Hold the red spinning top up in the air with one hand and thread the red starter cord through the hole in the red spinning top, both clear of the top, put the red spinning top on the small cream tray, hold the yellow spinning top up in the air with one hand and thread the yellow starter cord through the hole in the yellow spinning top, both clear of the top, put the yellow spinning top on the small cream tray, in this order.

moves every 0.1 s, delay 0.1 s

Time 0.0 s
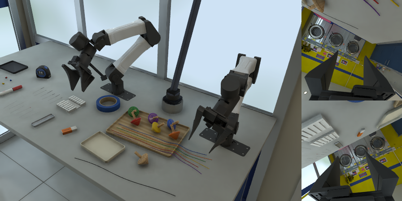C533 R423658520463553424581478446075 L544659424445552434583526451075

hold
R502500497502498499500
R506499493506494496500
R515497485513486494500
R524494477519477492496
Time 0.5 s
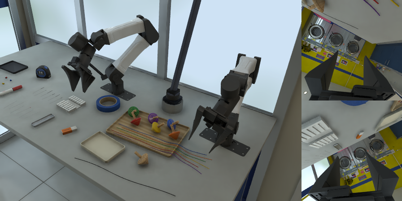C533 R425659518470558425583477449075 L544659424445552434583526451075

R532496473525471492500
R536499474529469493497
R540502477530467496500
R542503479530466499500
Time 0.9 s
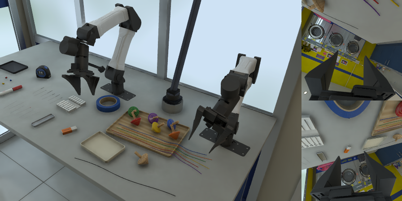C533 R438658507503582443595481476069 L544659424445552434583526451075

R543505482529465503500
R543506483529464505497
R543506487528464508500
R544506489527464510500
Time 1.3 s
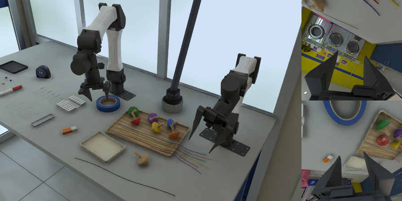C533 R454660499517597482598486516066 L544659424445552434583526451075

R549508489524466511500
R552512485519471510500
R552515482513480507500
R549516480506490503500
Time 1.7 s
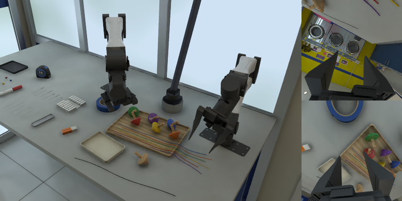C533 R474664493505599515585488551066 L544659424445552434583526451075

R540514484
R527510490502499500500
R516507495
R508504498501500500500
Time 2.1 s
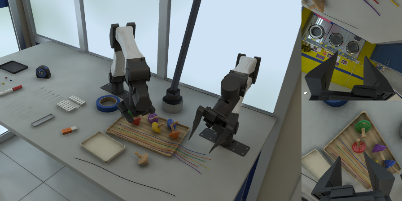C533 R487669488503598518582488556066 L544659424445552434583526451075

hold
hold
R503504503504506499500
R505507507509511499496
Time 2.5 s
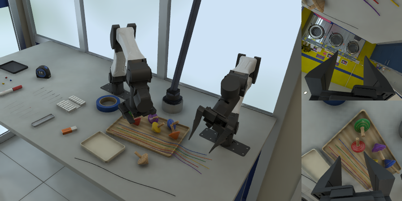C533 R488669488503598518582488555066 L544659424445552434583526451075

R508513511514517498500
R509518512516521498500
R508520511512517499500
R506521509507508500500
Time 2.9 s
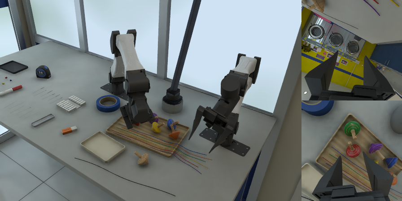C533 R491674492510594532592478534062 L544659424445552434583526451075

R503521509505502500500
R502522509
R502518508504501500500
R502514506
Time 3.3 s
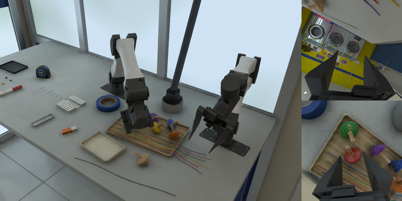C533 R492681494511593535593477530062 L544659424445552434583526451075

hold
hold
hold
R502505502501500500460
R502505502501500500460
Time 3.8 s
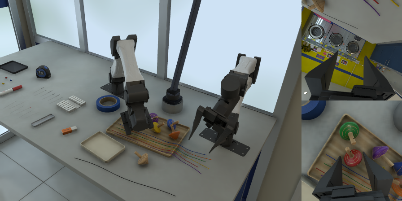C533 R492682495511592536593477530062 L544659424445552434583526451075

R502505502502501500460
R502505502501501500490
R502505502501500500490 L500501501500502497497
R501505502501500500490 L500503502500505492500
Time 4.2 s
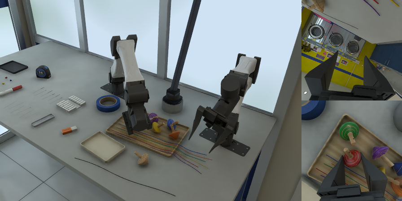C533 R492682495511592536593477530048 L544659424445552434583525451075

R501501503 L501503503501508489491
R500493503500500500500 L500500502500506492500
R499490504
R500490503
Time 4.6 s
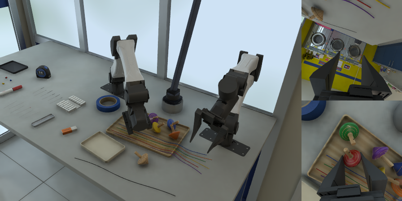C533 R492682495511592537593477529048 L544661425446558439582518445064

R501492502499500500500
hold
hold
R499489504498500500500
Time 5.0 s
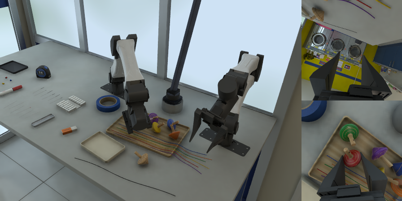C533 R492681496511592537593477529048 L544661425446558439581518445064

R499484506497500501500 L501496499499501498500
R500475505494500500500 L498492498497504496500
R502468501491501499500 L495486495494509492500
R505466493485506496500 L488477490489517487500
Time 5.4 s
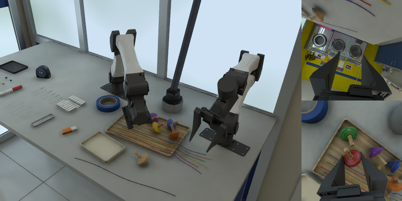C533 R492675496512594531593478531048 L543660425445558440580514441064

R509469484481511493500 L482471486484524481496
R513475471477515489500 L479474487484529477500
R515479462476519486500 L480483491486531474493
R513478457476520484500 L486497498491530472500
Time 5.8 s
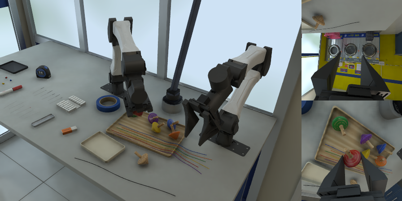C533 R496665487524597503594476522048 L536650421442563448555484418053

R511472455476520483500 L491508504495530470491
R509463456475518481500 L497516510499530469500
R506455458474517480500 L502517513501531469491
R504446462474515479500 L506516516503531470500
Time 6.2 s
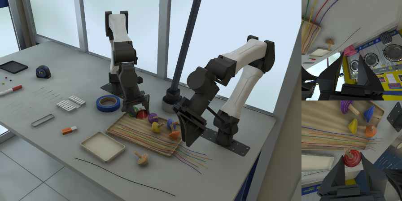C533 R500655470541584465591459508048 L534655423453582468506467406035

R503439465474514478500 L509516518504531470491
R501433473474511478500 L510514519506531471500
R498428480474509478500 L512513520508532472491
R496425489475506478500 L513518521510533472500
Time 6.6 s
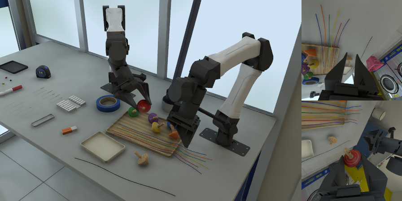C533 R501633456551554433578438510048 L537661431481598490456483412017

R495424497475504479500 L513526521510531474500
R495428505476502482500 L505534517506521483500
R495434510478500484500 L501539512
R496448512483499488500 L500535508500503496500
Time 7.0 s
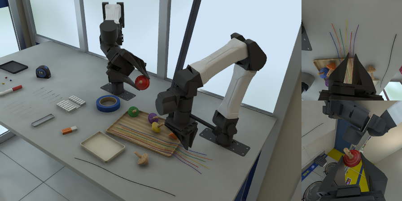C533 R499606454556516419561425527048 L540672438507600503427507432017

R497464511488499492500 L500525505
R499480508 L500514503
hold
hold
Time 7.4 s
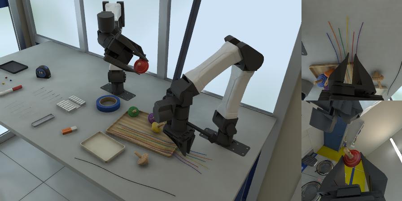C533 R498595457557501418554424536048 L540679440508600504427509433017

hold
L500509499498495498496
L499515499497490498495
R500494504 L499518500497490498500
L500517500497493499500
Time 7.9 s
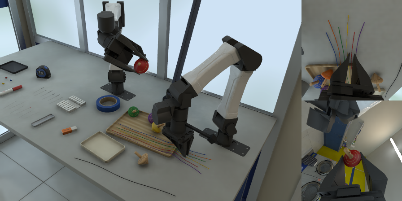C533 R498595457557501418554424536048 L539682439509600503431508428012

L500515500
L501511500
L502507499
L502505499
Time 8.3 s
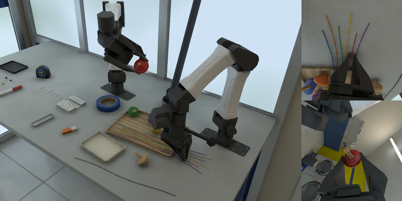C533 R498595457557501418554424536048 L539686440509600502436507424012

hold
hold
L502505499499500499488
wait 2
L504505501
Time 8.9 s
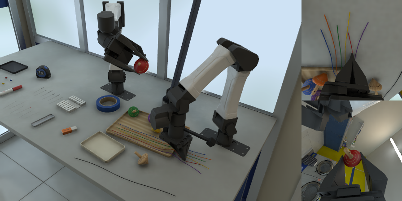C533 R498595457557501418554424536048 L538686439508600501436506424000

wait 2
L503501501
L501494500499500500500
L499487499
L496481499
L491474501
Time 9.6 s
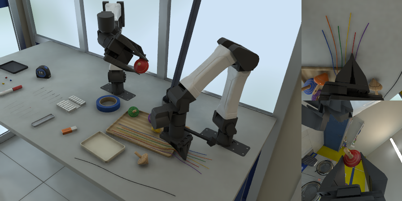C533 R498595457557501418554424536048 L539685440510600501436507424000

L488466504
L488465506
L491472505
L496481504
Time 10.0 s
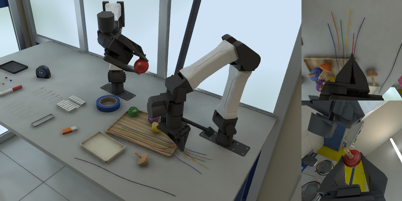C533 R498595457557501418554424536048 L536675441509600501436506424000

hold
L498493501
L498495500
hold
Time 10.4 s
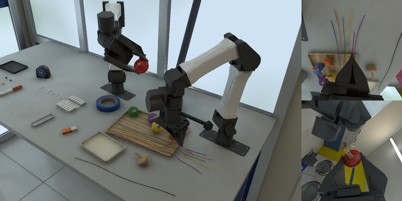C533 R498595457557501418554424536048 L535671442509600501436506424000

hold
L499496500499500501500
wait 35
L499496500
hold
hold
L495495500499495504500
R499494503 L490493500500489508500
R497494497496501499500 L484488499500480513500
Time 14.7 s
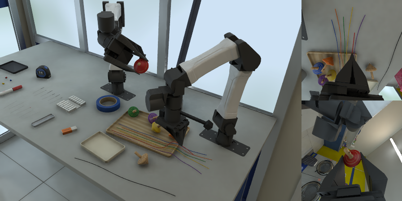C533 R498595457557501418554424536048 L534671442508600501439505421000

R494493490494502499500 L480483498499471517500
R488486484488504499500 L477479497500466519500
R482480480484506499500 L475477497501464520500
R480474481480507499500 L473475497503464521500
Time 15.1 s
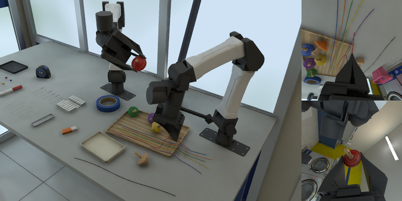C533 R495590453554491417555428543048 L528666442489599500472497404000

R483474484480506499500 L473474497505465521500
R490474489479503499500 L472471496507466521500
R498475493479501499500 L472468494509466522500
R508476499479498499500 L473464494511467522500
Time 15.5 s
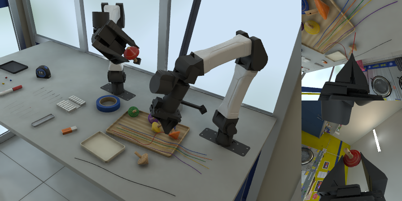C533 R490579448550467420557443559048 L519657441466594496519503402000

R515477504480496498500 L475461493513468523500
R525479509482494497500 L475457493515469523500
R531481513484492497500 L478453491517471524500
R531484515485492497500 L481449490518473524500
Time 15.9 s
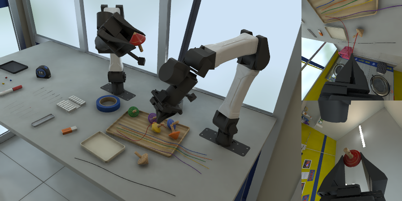C533 R497569451553447434553459575048 L510645439444583493555530422000

R528486515486492497500 L486445488520474525500
R522489513489494497500 L491441486522476525500
R515492509493496498500 L496437484523478526500
R508494505496498498500 L501433484524481527500
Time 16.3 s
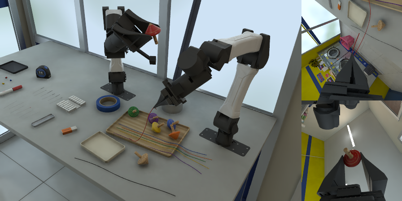C533 R507565457557436448544471585048 L506626435424565492562566458000

L507429486525484527500
R501497501498499499500 L515427487524487526500
L522427489523490525500
R501498500 L528429493522492524500
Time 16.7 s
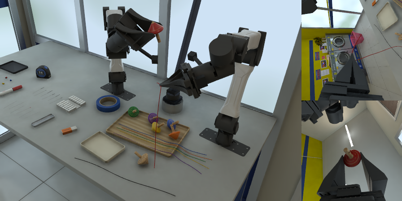C533 R508564457557435450543472586048 L509602429409540491540592498000

L529434499521495522500
L514448507518497517500
L496463512514499512500
L486477514508500508500
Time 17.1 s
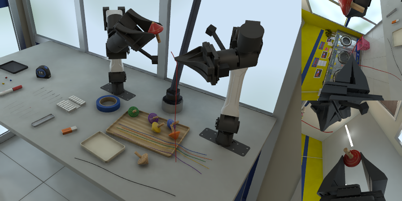C533 R508564457557435450543472586048 L516581428402519491515595528000

L483490513
L488497508
hold
L498501500
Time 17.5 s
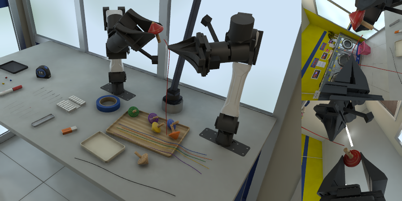C533 R508564457557435450543472586048 L511576432401514493511594532000

hold
hold
hold
hold
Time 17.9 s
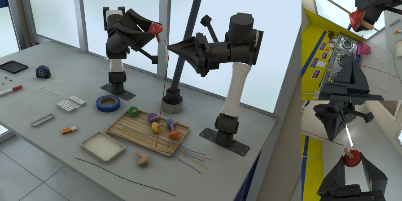C533 R508564457557435450543472586048 L511577432401514493511594533000

hold
hold
hold
hold
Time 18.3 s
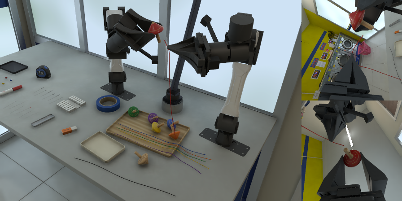C533 R508564457557435450543472586048 L511577432401514493511594533000

hold
hold
hold
hold
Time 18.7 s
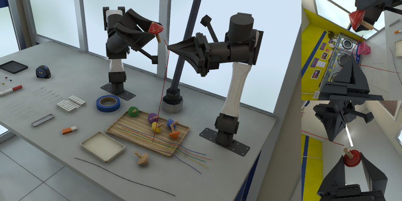C533 R508564457557435450543472586048 L511577432401514493511594533000

hold
L493505501505504500500
L487510502510507500500
L486511503
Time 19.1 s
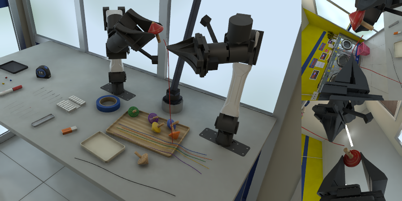C533 R508564457557435450543472586048 L510577432401514497512593536000

L489507505503502501500
L493503504
hold
hold
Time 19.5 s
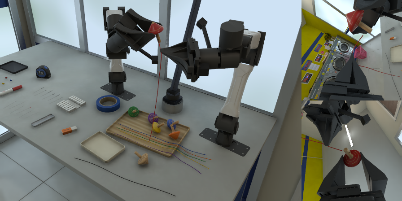C533 R508564457557435450543472586048 L506580433401514501513591540000

hold
hold
hold
hold
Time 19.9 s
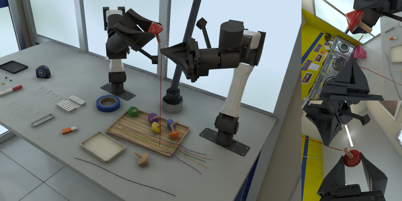C533 R508564457557435450543472586048 L506580433401514501513591540000

hold
hold
hold
hold
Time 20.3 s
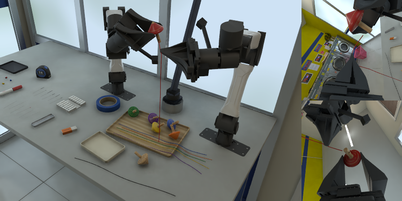C533 R508564457557435450543472586048 L506580433401514501513591540000

hold
hold
R500496500496502501500 L499500502
R499495500494504503500 L498500504499500500500
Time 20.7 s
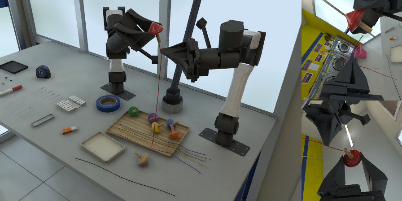C533 R508564457557435450543472586048 L506580433401514501513591540000

L498500503499501500500
hold
L500499501
hold
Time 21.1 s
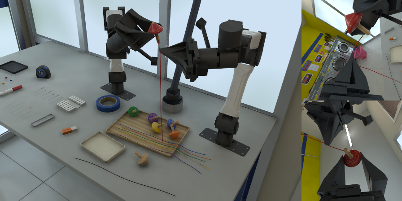C533 R507564457557435450547476585048 L506580434401514502513591539000

hold
hold
hold
hold
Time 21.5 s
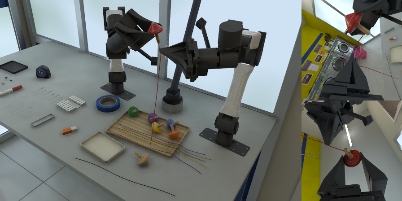C533 R507564457557435450547476585048 L506580434401514502513591539000

hold
hold
hold
R500495502497501501500 L500499499500499500500
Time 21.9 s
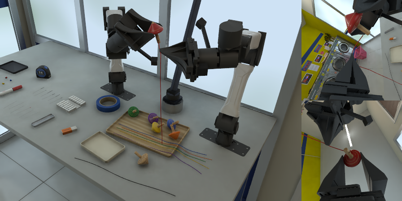C533 R507564457557435450547476585048 L506580434401514502513591539000

R500495501496502501500 L501499498
R500495501
hold
hold
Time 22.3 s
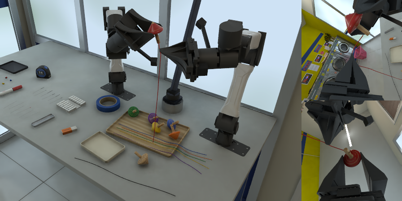C533 R507564457557434450548477585048 L506580434401514501513591540000

hold
hold
hold
hold
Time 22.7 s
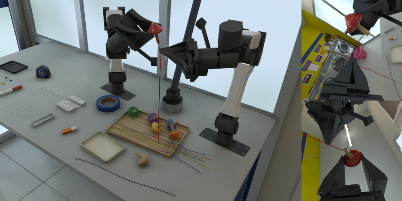C533 R507564457557434450548477585048 L506580434401514501513591540000

hold
hold
hold
L499499502500500500500
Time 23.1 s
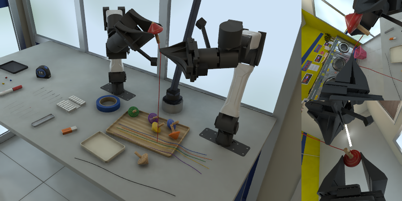C533 R507564457557434450548477585048 L506580434401514501513591540000

L498499505499501500500
L498499506499502500500
L497499507
L498499506500502500500
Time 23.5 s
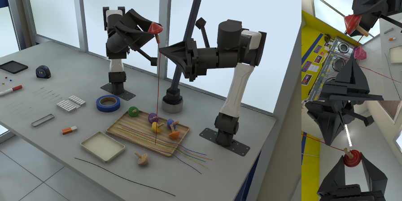C533 R507564457557434450548477585048 L506580435401514503514591539000

L498499506500502500500
hold
hold
hold
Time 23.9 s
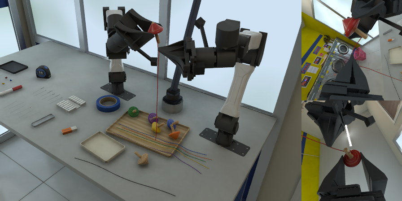C533 R507564457557434450548477585048 L505580436401514505514591539000

hold
hold
hold
hold
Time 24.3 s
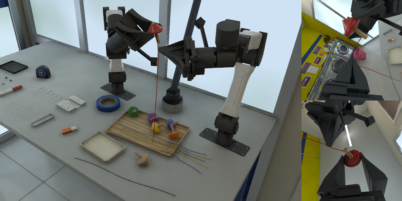C533 R507564457557434450548477585048 L505580436401514505514591539000

L500498504498500500500
L501496506495499500500
L502495510492499500500
L503494513490499501500
